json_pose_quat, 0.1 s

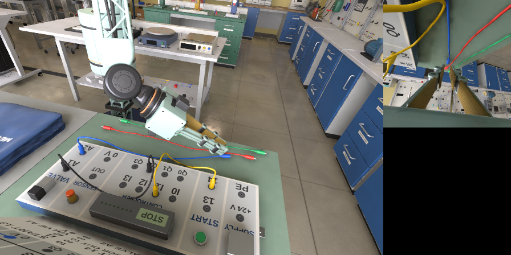R 807 -684 857, 78 24 -58, -28 96 1, 20. Camera 807 -1166 1279, -15 78 -61, 97 25 8
{"arm": {"position": [0.807, -0.684, 0.857], "rotation": [0.454, -0.126, 0.879, 0.069], "gripper": 0.020}}

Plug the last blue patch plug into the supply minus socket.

{"arm": {"position": [0.820, -0.681, 0.841], "rotation": [0.457, -0.123, 0.878, 0.063]}}
